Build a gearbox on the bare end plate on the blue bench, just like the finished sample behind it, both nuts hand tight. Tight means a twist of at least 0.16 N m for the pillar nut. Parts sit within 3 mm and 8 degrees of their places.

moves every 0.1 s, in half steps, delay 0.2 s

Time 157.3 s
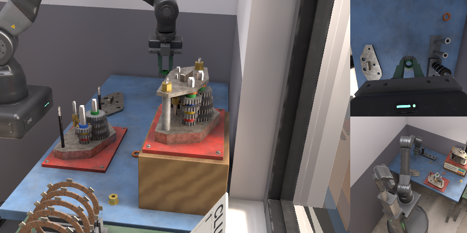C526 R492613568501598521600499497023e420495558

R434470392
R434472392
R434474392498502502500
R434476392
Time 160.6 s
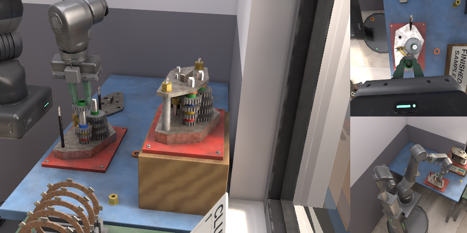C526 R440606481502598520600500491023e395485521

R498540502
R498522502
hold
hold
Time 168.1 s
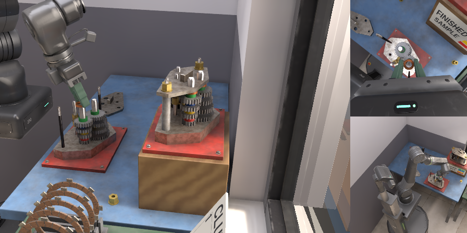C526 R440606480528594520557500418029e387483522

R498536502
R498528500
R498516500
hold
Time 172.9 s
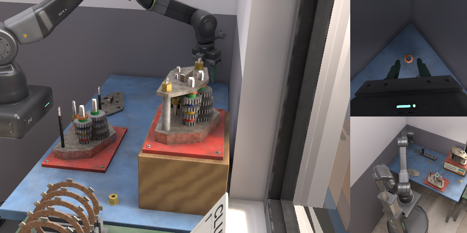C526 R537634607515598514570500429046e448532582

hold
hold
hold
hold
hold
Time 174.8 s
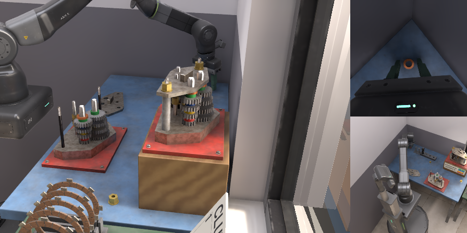C526 R537642607515598514571500429046e450537584

R498498500500500500460
R498498500500500500460
R498498500500500500460
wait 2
R498498498500500500471
hold
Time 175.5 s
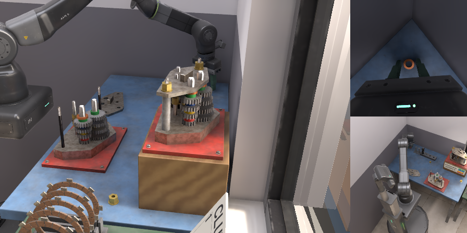C526 R537642608515598514571500429029e451537584

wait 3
R498482498
R496464496
R487436483
R476416468502500500500
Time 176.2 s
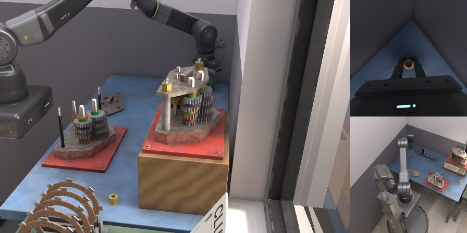C526 R537641608514598514571500429029e450536584

R459406447
R444414430500500500500
R435426418
R429438412
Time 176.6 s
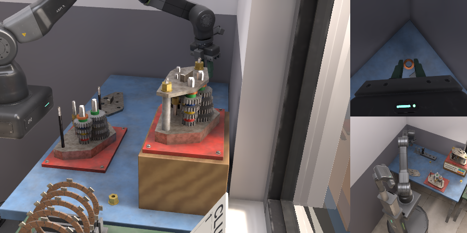C526 R533626601515598515571500429029e444523578

R426450405
R424456403
R424462401
R422468399
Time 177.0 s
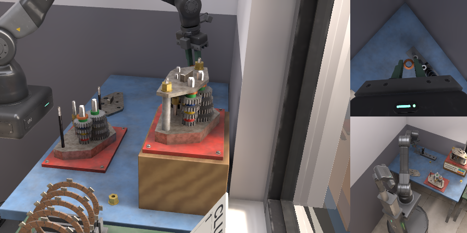C526 R518612583515598515571500429029e431505567

R422474399
R420476399
R420480399
R420482399
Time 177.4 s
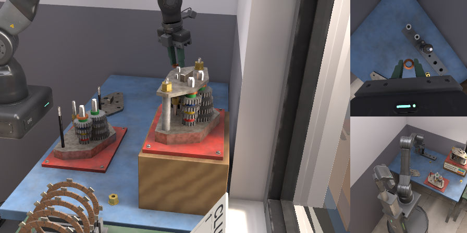C526 R502605562515598515571500429029e418493556

R422486397498500502500
R422488397
R420490399
R418492399
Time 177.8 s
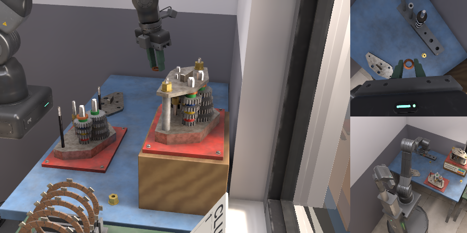C526 R485601541515598515571500429029e405486547

R420496397
R420500397
R420502399
R422504401
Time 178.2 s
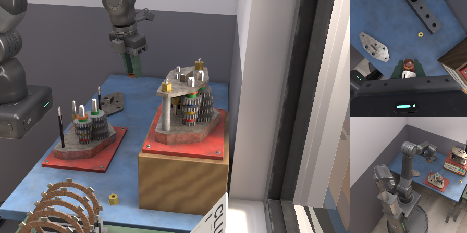C526 R469600519515598515571500429029e395482539

R429510410
R441514422
R461518448
R480518473
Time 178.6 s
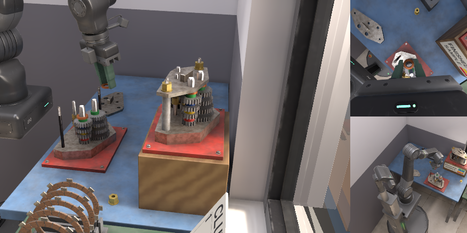C526 R452601498515598515571500429029e389481533

R493512492
hold
R498500500
hold
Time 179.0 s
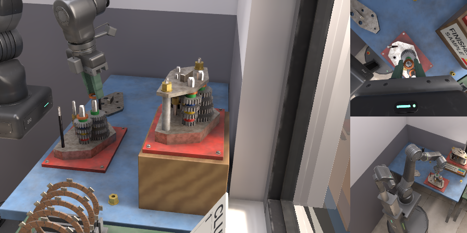C526 R447604491515598514571500429029e390482529

hold
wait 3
R502500504
hold
hold
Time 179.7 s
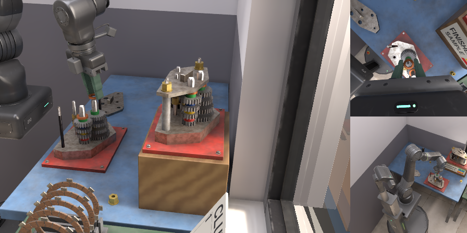C526 R447604491514598514571500429029e390482529

hold
R498498502
R496500504
R496506504
R498512502
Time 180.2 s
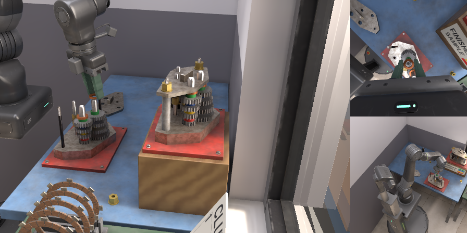C526 R447604491514598514571500429029e390482529

R500516500
R498522500
R498530502
R498536502
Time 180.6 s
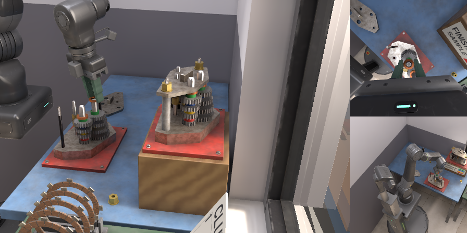C526 R447607491514598514571500429029e392483528

R498528502
R498516500
R498506500
hold
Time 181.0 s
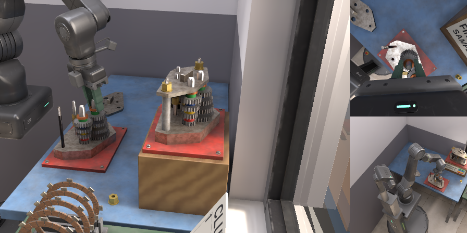C526 R446614492514598514571500429029e396485526

hold
R498498502500500500510
hold
hold
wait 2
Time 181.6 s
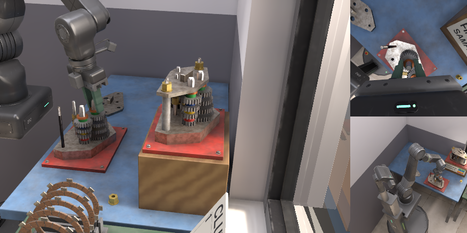C526 R446614491515598514571500429029e397485525

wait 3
R500486500
R500466500
R500440502
R502424506
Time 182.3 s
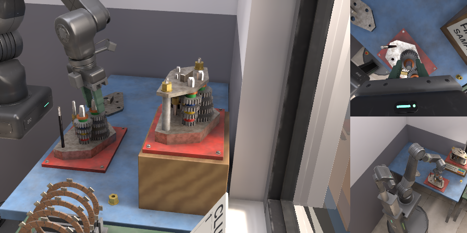C526 R446613491514598514571500429039e396485526

R519426521498504502500
R542440539498506504517
R566462560498508504500
R586480575496510504500
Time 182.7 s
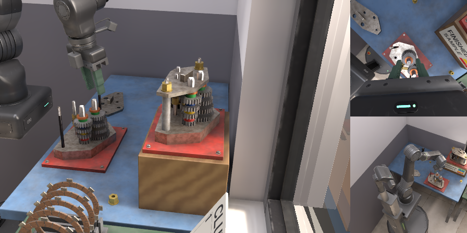C526 R448599493514598513570499428039e387481532

R593494582496512506500
R593502584496512506500
R591508582496512504500
R591514584496512504500
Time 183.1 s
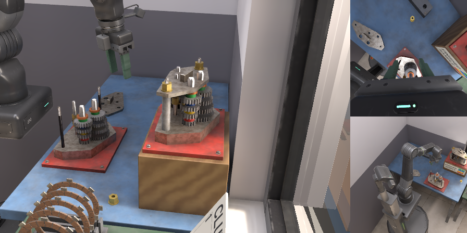C526 R465594507511599509565500424056e392482537

R591518584498512504500
R591520582498512506500
R589520582498512506500
R589524582498512504500
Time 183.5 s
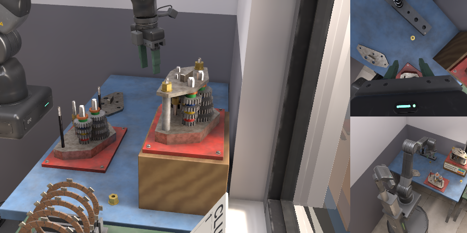C526 R485596525508600505557500418056e406487543

R589526582496512504500
R587526579496512504500
R580528573498512504500
R570526564500510504500
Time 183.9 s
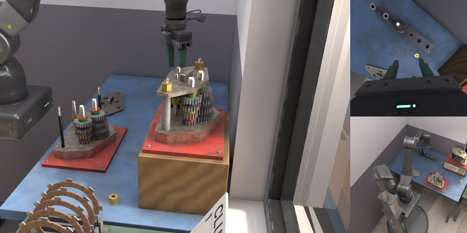C526 R505602543504600502550500413056e423496551

R549522545500508502500
R528516528500504502500
R511506511
hold
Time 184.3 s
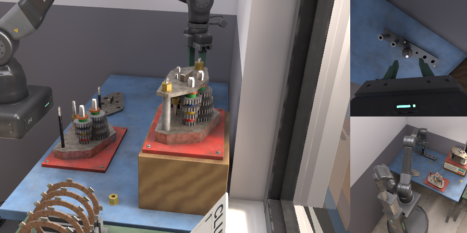C526 R520607556500600500543500410056e436508559

R498498498
hold
hold
hold
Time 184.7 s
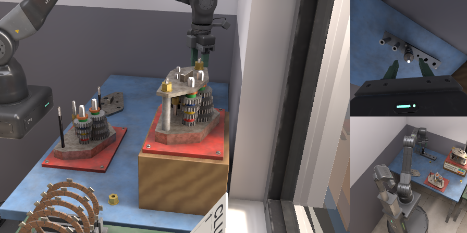C526 R522608558500600500543500409056e438510560

hold
hold
R496498498
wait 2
R498498498
hold
R498500498
R498514500
R498532500
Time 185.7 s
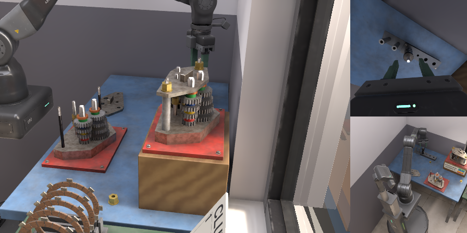C526 R521608558500600500543500409056e438510560

R496544500
R496548500
R498540498
R498530498
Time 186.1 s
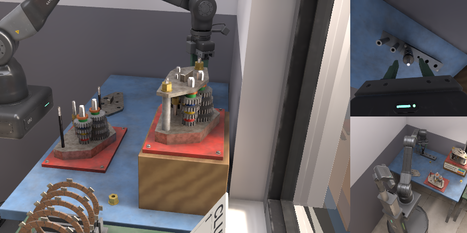C526 R521614558500600500543500410056e440512560

R498516498
R498506500
hold
hold
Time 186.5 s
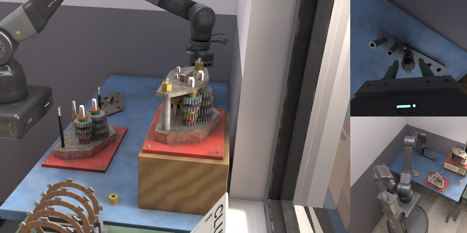C526 R521621557500600500543500410056e442515560

R498498500500502500460
R498498500500502500460
R498498500500500498460
hold
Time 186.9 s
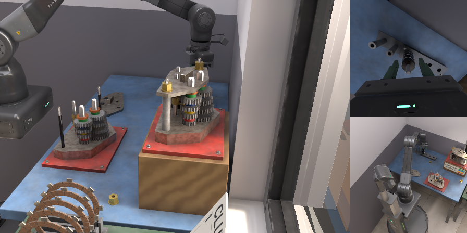C526 R521622558500600500542500409056e442515560

R498498498500500500500
R498498498500500500463
hold
hold
